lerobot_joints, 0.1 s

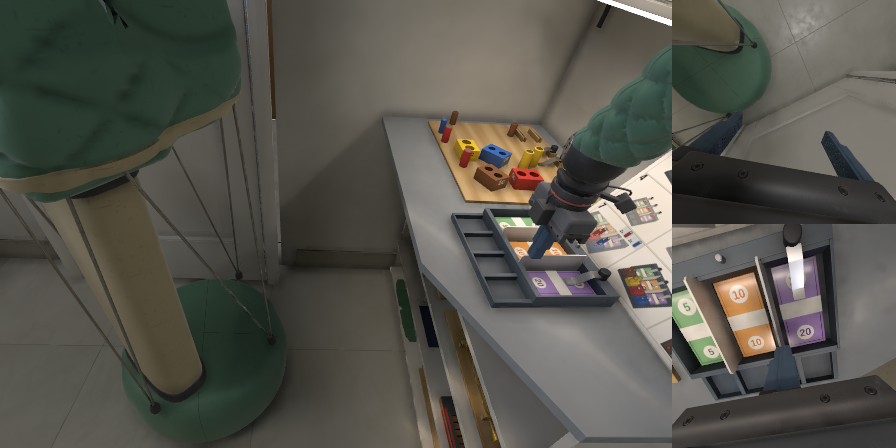R joints 34 110 -79 119 83 -45 62, 340 -718 845, 0 0 -100, -74 -67 -1, 0. L joints -66 -12 23 138 17 -73 -25, 13 352 656, 0 0 -100, 0 100 0, 110. Torso joints 737. Base. Camera -295 -707 1306, 61 44 -65, 63 -77 7
{"right_j1.pos": 34.2, "right_j2.pos": 109.7, "right_j3.pos": -79.0, "right_j4.pos": 119.4, "right_j5.pos": 83.4, "right_j6.pos": -44.7, "right_j7.pos": 62.0, "right_grip.pos": 0, "left_j1.pos": -66.4, "left_j2.pos": -12.0, "left_j3.pos": 23.2, "left_j4.pos": 138.2, "left_j5.pos": 17.3, "left_j6.pos": -73.2, "left_j7.pos": -25.4, "left_grip.pos": 100, "t1.pos": 736.6, "forward.pos": 0.0, "left.pos": 0.0, "turn_left.pos": 0.0}

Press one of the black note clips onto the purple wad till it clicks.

{"right_j1.pos": 34.9, "right_j2.pos": 109.2, "right_j3.pos": -76.1, "right_j4.pos": 119.2, "right_j5.pos": 84.9, "right_j6.pos": -47.9, "right_j7.pos": 61.9, "right_grip.pos": 0, "left_j1.pos": -66.4, "left_j2.pos": -12.0, "left_j3.pos": 23.2, "left_j4.pos": 138.3, "left_j5.pos": 17.3, "left_j6.pos": -73.2, "left_j7.pos": -25.4, "left_grip.pos": 100, "t1.pos": 736.4, "forward.pos": 0.1, "left.pos": 0.0, "turn_left.pos": 0.0}
